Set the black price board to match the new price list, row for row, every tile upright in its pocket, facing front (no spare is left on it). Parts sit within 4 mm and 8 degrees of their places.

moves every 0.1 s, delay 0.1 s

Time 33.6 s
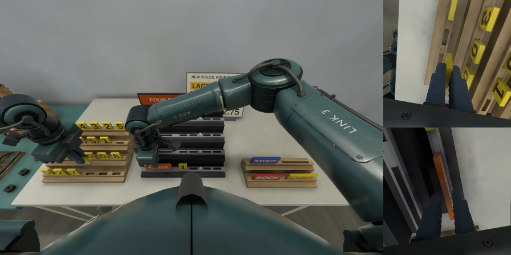C548 R474613309500600500500500400016e545534311 L414602307500600500500500600007e370535247 E500548

R556496494 L554493520e520485556
R557499494 L555495519e526485556
R556501494 L554496519e530486552
R557501494500500500506 L555496519e536488551
R557500494 L555496519e539489547
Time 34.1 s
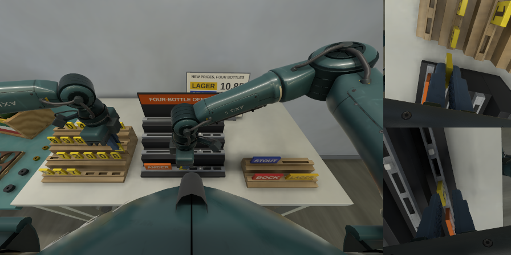C548 R503610306499600500500500400016e573528311 L442596317499600500500500600007e381525276 E500548

R557500494 L555495519
R557500495 L555495519
R557501494 L554496519
R557501494500500499500 L554496519
R557500495e550497459 L553496519
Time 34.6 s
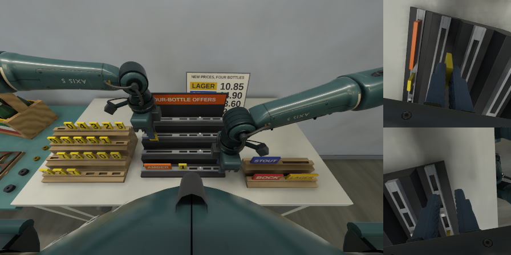C548 R533610302498600499500499400022e603526300 L471595327499600500500500600007e404522299 E500548

R557500494e548498453 L551499518
R555501494500500499500e544505449 L541504514
R553504494e539515446 L526508509
R543508496e528517455 L512508504500500499500
R527510497 L503504502
